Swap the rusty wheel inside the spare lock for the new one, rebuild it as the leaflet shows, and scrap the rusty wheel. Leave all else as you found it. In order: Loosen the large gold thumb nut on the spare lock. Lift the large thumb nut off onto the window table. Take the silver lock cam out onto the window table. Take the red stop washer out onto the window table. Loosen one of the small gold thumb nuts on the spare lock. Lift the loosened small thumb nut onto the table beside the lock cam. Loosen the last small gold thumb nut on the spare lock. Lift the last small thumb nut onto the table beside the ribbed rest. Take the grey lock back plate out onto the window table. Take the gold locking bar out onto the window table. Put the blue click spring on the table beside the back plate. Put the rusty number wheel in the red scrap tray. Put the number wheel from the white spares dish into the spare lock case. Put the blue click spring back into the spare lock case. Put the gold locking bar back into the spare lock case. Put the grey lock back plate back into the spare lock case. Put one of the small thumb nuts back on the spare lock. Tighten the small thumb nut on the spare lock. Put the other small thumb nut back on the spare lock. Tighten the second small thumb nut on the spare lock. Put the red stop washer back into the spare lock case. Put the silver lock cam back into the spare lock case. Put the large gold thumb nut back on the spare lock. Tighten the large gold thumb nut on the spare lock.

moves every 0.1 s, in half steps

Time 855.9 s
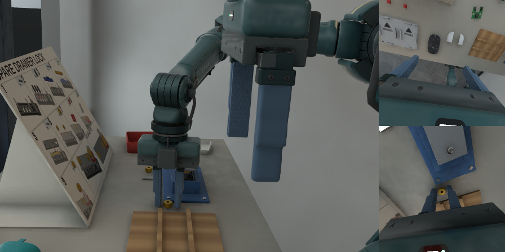C514 R494588444500600500600500492026e526510507 L515528343500600500494500600110e585469316

hold
R500500500500500500494
hold
R500500500500500500494
hold
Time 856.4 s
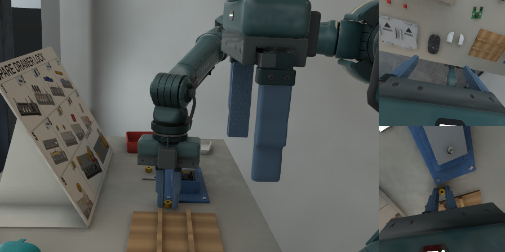C514 R494588444500600500600500492016e526510507 L515528343500600500494500600110e585469316

R500500500500500500494
hold
R500494500500492500500
R500488500500480500500
R500480500500470500500
R500476500500466500500
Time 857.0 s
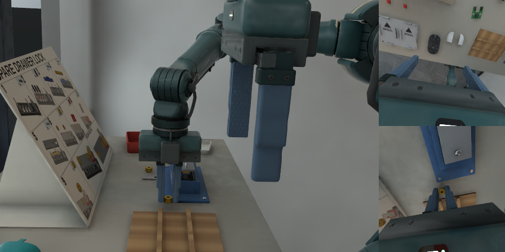C514 R494584444500600500600500509016e526509508 L515528343500600500494500600110e585469316

R500474500500466500500e502482506
R500472500500466500500e502482506
R500472500500466500500e501482502
R501474502500466500500
R501474502500466500500
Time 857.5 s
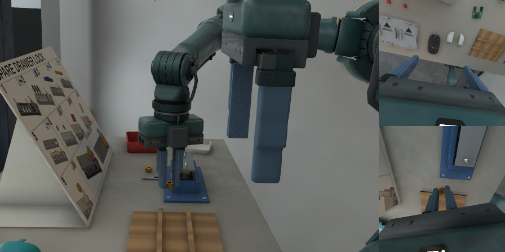C514 R494577444500600500591500541016e526504509 L515528343500600500494500600110e585468316

R500472503500468500500
R502474506500468500500
R504474507500466500500
R505474509500466500500
R506476513500466500500
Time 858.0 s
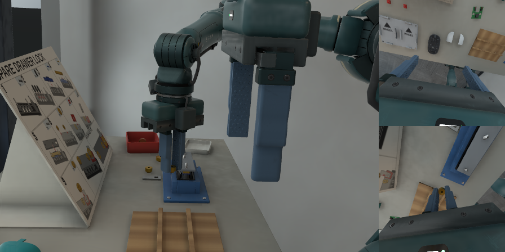C514 R495570446499600500574500568016e527501511 L515528343500600500494500600110e585468316

R506480516500468500500
R508484519500468500500
R509486521500466500500
R511488522500466500500
R511492522500468500500
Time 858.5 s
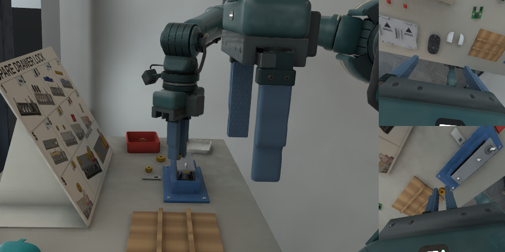C514 R497566452499600500549500587016e529499518 L515528343500600500494500600110e585468316

R509494524500468500500
R510496525500466500500
R512498524500466500500
R512500524502466499500
R510500525502466499500e512494524
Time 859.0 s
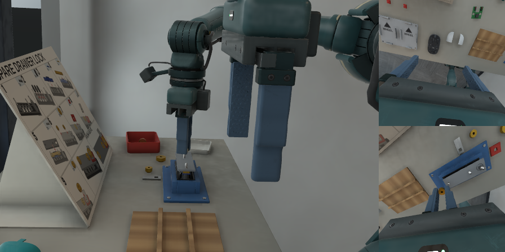C514 R500565458500600500518500598016e532499524 L515528343500600500494500600110e585468316

R510502525500468500500
R511506522500468500500
R507510515500466500500
R502510506500466500500
R500508500500474500500
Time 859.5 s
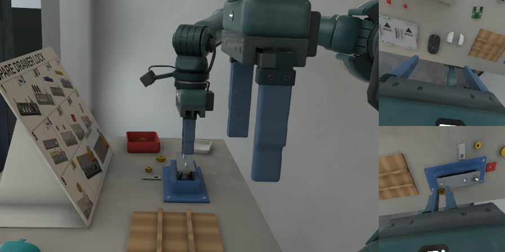C514 R502567462500600500490500599016e534500529 L515528343500600500494500600110e585468316

hold
R500500500500498500500
hold
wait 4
R497504500500500500490
R496510498
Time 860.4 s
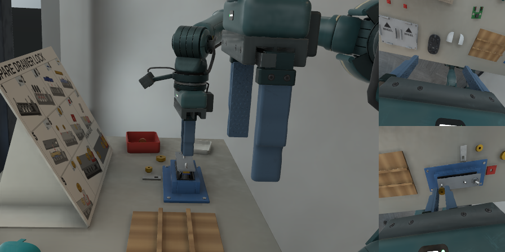C514 R502568462500600500484500599016e534501529 L515528343500600500494500600110e585468316

R499518498
R500522500
R500518500
R500514500
R500510500
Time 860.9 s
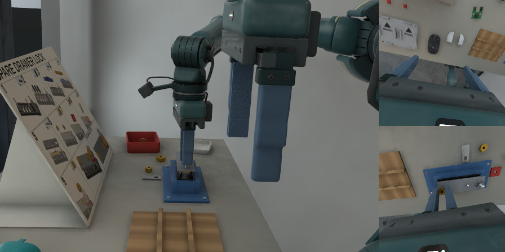C514 R502572462500600500484500599016e534503528 L515528343500600500494500600110e585468316

R500510500499508498500
R500506500499544498500
R500502500500580500500
R500502500500598500500e501494502
R500502500500602500500
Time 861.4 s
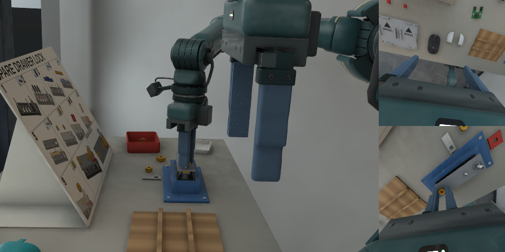C514 R502573462500600500535500594016e534503528 L515528343500600500494500600110e585468316

R500502500502602499500
R500502500502604499500
R500502500502604499500e499492496
R500502500500602500500
R500502500500602500500
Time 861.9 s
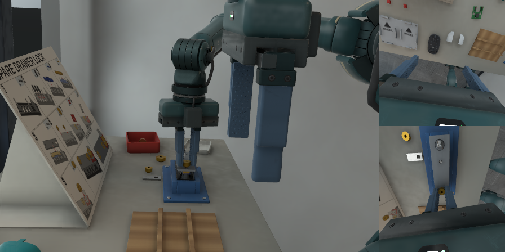C514 R502573462500600500599500515016e534502528 L515528343500600500494500600110e585469316

R500502500502602499500
R500502500500602497500
R500502500500604500500
R500502500500604500500e500494500
R499502498500602500500
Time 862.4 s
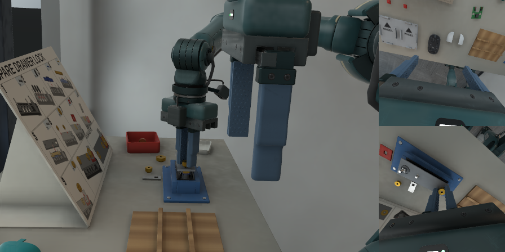C514 R502573462500600500568500427016e534501528 L515528343500600500494500600110e585468316

R499502498500602497500
R499502498499604498500
R500502500500604500500e500490497
R500502500500602500500
R498502501500602500500
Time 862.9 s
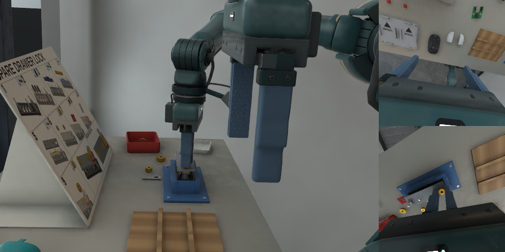C514 R502573462500600500478500403016e533499527 L515528343500600500494500600110e585468316

R498502501499602498500
R498502501499604498500
R498502501500604500500
R498502501502604499500e499492496
R498502501502602499500
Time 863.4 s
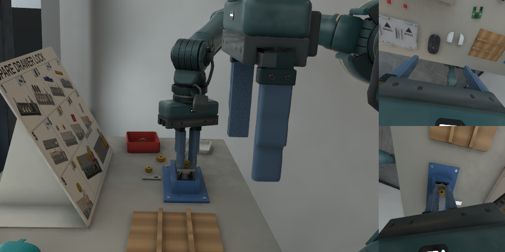C514 R502573462500600500407500464016e534499527 L515528343500600500494500600110e585468316

R498502501502602499500
R498502501500596500500
R498502501500560500500
hold
hold
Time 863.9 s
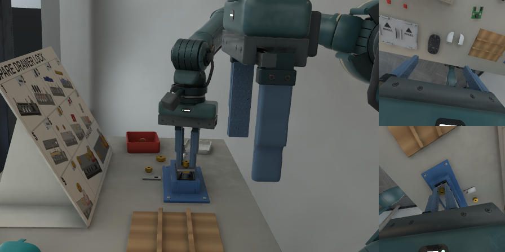C514 R502573462500600500402500519016e534498527 L515528343500600500494500600110e585468316

R500502500500500500500
hold
hold
R498502501500500500510
R498502501500500500506
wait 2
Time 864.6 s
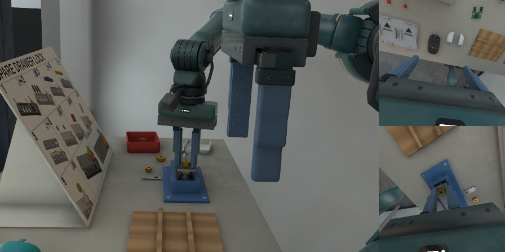C514 R501574462500600500402500519022e534498527 L515528343500600500494500600110e585468316

R502498499500492500500
R502500499500454500500
R500500500500412500500e500498500
R500500500500394500500
R500500500500392500500
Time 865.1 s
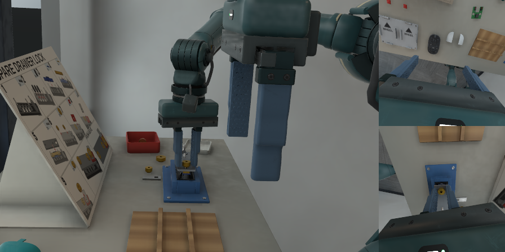C514 R502574462500600500406500465022e533498527 L515528343500600500494500600110e585468316

R500500500500392500500
R500500500498392501500
R500500500498390501500
R500500500498390501500e500500500
R500500500500392500500
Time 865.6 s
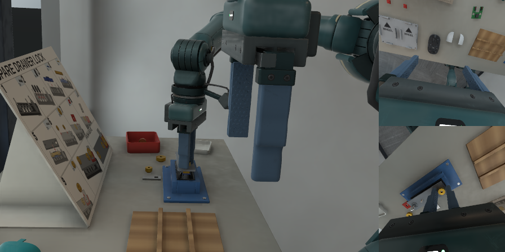C514 R502574462500600500481500402022e534500527 L515528343500600500494500600110e585468316

R500500500500392500500
R500500500498392501500
R498500501498392501500
R500500500500392500500
R500500500500390500500e500498500
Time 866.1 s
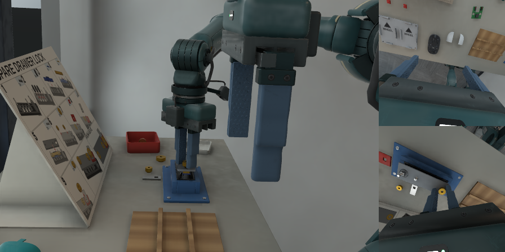C514 R502574462500600500574500433022e533502528 L515528343500600500494500600110e585468316

R500500500498390501500
R500500500498390501500
R500500500500392500500
R500500500500392500500
R500500500498392501500e501498502
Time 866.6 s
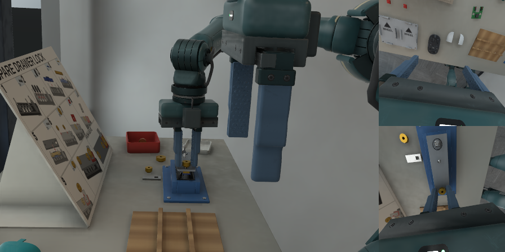C514 R502574462500600500598500519022e533503528 L515528343500600500494500600110e585468316

R500500500498392501500
R500500500500390500500
R500500500500390500500
R500500500500392500500
R500500500500392500500e500500500
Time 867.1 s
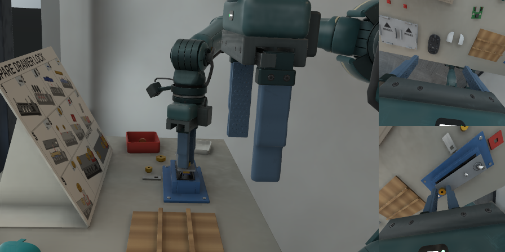C514 R502574462500600500524500597022e534504528 L515528343500600500494500600110e585468316

R500500500498392501500
R500500500498392501500
R500500500500390500500
R500500500500398500500e500498500
R500500500500438500500
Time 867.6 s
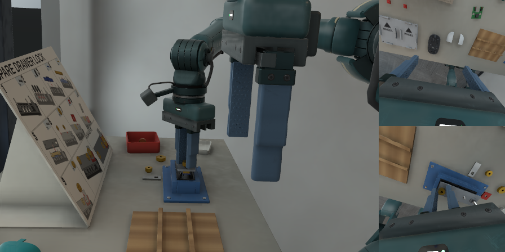C514 R502574462500600500431500573022e534504528 L515528343500600500494500600110e585468316

R500500500500478500500
R500502500500496500500
hold
R500500500500500500478
hold
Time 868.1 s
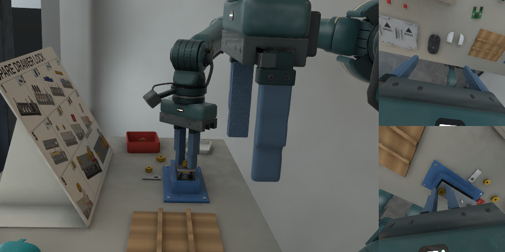C514 R502574462500600500424500565017e534504528 L515528343500600500494500600110e585468316

hold
hold
R500500500500508500500
R500500500500546500500
R500500500500586500500
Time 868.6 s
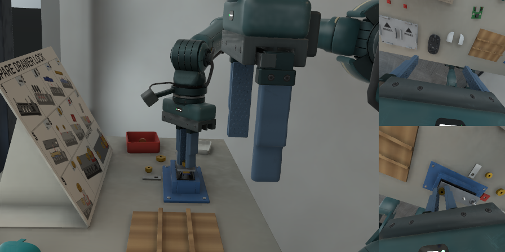C514 R502574462500600500442500581015e534504528 L515528343500600500494500600110e585468316

R500500500500606500500
R500500500502608499500e500496500
R500500500502608499500
R500500500502610499500
R500500500500610500500e501494502
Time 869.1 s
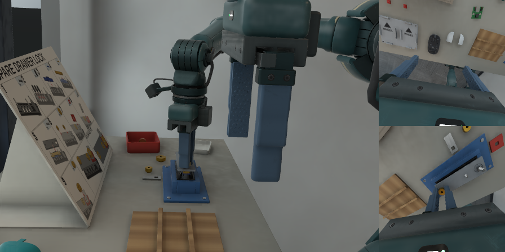C514 R502574462500600500539500592015e534504528 L515528343500600500494500600110e585468316

R500500500500608500500
R500500500500608500500
R500500500502610499500
R500500500502608499500e499490496
R500500500500608500500
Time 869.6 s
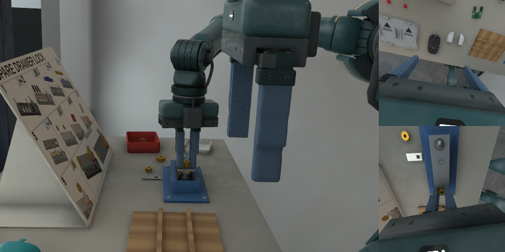C514 R502574462500600500599500514015e533502528 L515528343500600500494500600110e585468316

R500500500500610500500
R499500498500610500500
R499500498502610499500
R499500498500608500500
R500500500500608500500e501494502
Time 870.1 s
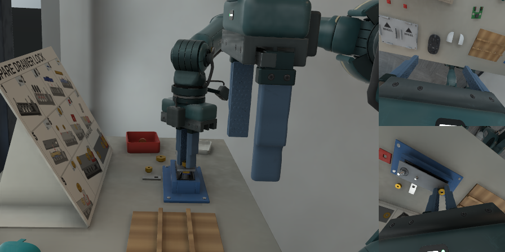C514 R502574462500600500571500429015e533502528 L515528343500600500494500600110e585468316

R498500501500610500500
R498500501500610500500
R498500501500608500500e499492496
R498500501500608500500
R498500501502608499500
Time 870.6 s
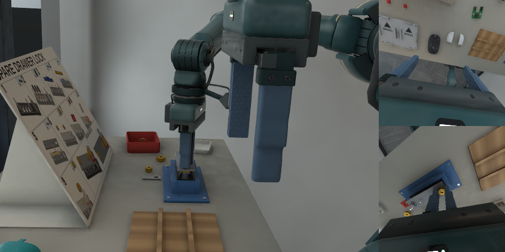C514 R502574462500600500466500406015e534500527 L515528343500600500494500600110e585468316

R498500501500610500500
R498500501500610500500e499492496
R498500501500608500500
R498500501502608499500
R498500501502610499500
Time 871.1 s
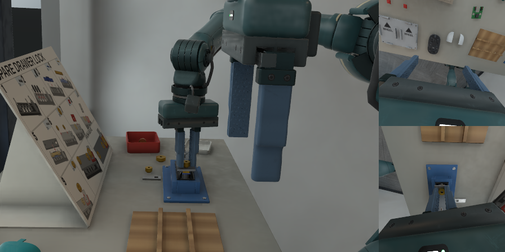C514 R502574462500600500402500480015e533499527 L515528343500600500494500600110e585468316

R500500500500602500500
R500500500500564500500
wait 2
R500500500500500500500
hold
R500500500500500500510
